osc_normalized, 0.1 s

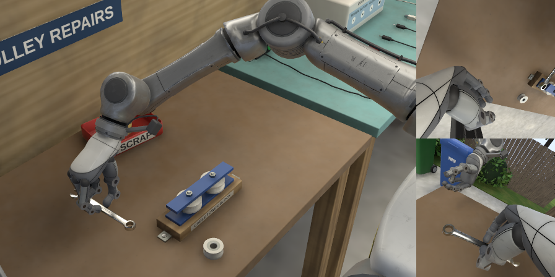R 639 138 110, -14 6 -99, 6 100 5, 0, tips 18 39 122, 19 62 124, 7 48 70, -11 45 62. L 474 275 127, -38 -92 -10, -12 -6 99, 16, tips 16 -34 135, 25 -67 136, 6 -67 135, -11 -44 71. Base. Camera 10 576 861, 50 -61 -61, -77 -64 1

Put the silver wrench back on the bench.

[0.045, 0.078, -0.059, 0.000, 0.001, 0.063, 1.00, 0.006, 0.007, -0.002, -0.005, 0.004, 0.007, 0.000, 0.000, 0.000, 0.000, 0.000, 0.000, -0.023, 0.112, 0.016, 0.000, 0.000, 0.000, 0.68, 0.000, 0.000, 0.000, 0.000, 0.000, 0.000, 0.000, 0.000, 0.000, 0.000, 0.000, 0.000, 0.000, 0.000, 0.000]
